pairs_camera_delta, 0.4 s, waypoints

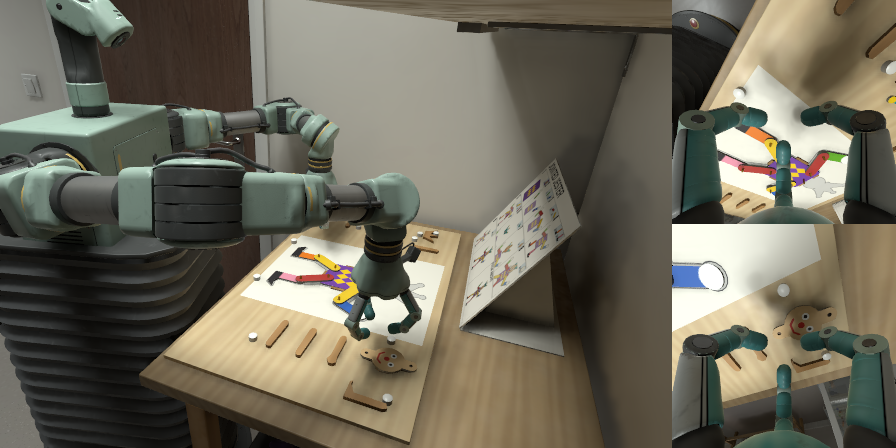R 68 181 717, -3 90 43, 27 42 -87, 40, tips 0 -28 133, 24 14 132, -24 14 133. L -44 -1 1097, -3 91 42, 65 -30 69, 40, tips 0 29 133, 24 -14 132, -24 -15 132. Base. Camera 547, 4 -90 -44

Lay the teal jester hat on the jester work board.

R: position x=-1 y=+6 z=-8 rotation rx=+0.5 ry=+0.1 rz=+0.0 grip=+1 thumb thumb_x=+0 thumb_y=-1 thumb_z=+0 index index_x=-1 index_y=+0 index_z=+0 middle middle_x=+1 middle_y=+0 middle_z=+0 | L: position x=+0 y=+2 z=-10 rotation rx=+0.9 ry=+0.5 rz=+0.2 grip=+1 thumb thumb_x=+0 thumb_y=+1 thumb_z=+0 index index_x=-1 index_y=+0 index_z=+0 middle middle_x=+0 middle_y=+0 middle_z=+0 | base forward=+0 left=-2 turn_left=-0.1
